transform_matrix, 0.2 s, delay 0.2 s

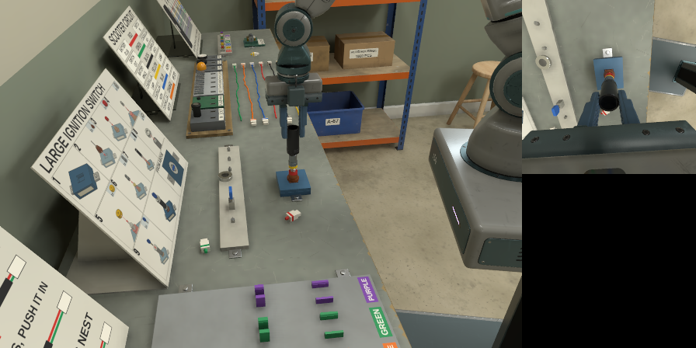R 476 -59 145, 0 1 -100, -97 -25 0, 27. Base. Camera 404 759 567, 15 -83 -54, -99 -15 -4
matrix: 0.246 -0.969 0.003 0.476 -0.969 -0.246 0.008 -0.059 -0.007 -0.005 -1.000 0.145; gripper: 0.027
base: 0.000 0.000 0.000

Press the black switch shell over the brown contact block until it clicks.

matrix: 0.245 -0.969 0.009 0.476 -0.969 -0.245 0.011 -0.059 -0.009 -0.011 -1.000 0.134; gripper: 0.001
